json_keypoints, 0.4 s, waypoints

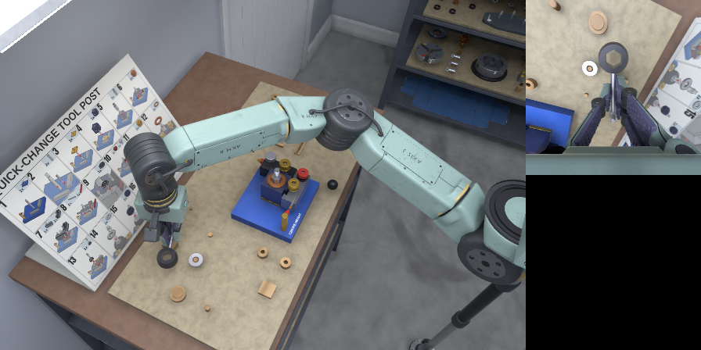R 796 239 88, 1 0 -100, 93 38 1, 7. Base. Camera 421 551 906, 28 -53 -80, -87 -48 1
{"arm": {"points": [794.6, 239.6, 207.9, 783.4, 234.0, 87.8, 808.1, 244.1, 88.0]}, "base": [0.0, 0.0, 0.000]}

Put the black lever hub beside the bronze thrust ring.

{"arm": {"points": [766.7, 171.1, 241.7, 761.7, 162.4, 121.7, 772.8, 179.1, 121.7]}, "base": [-0.3, 0.0, 0.000]}
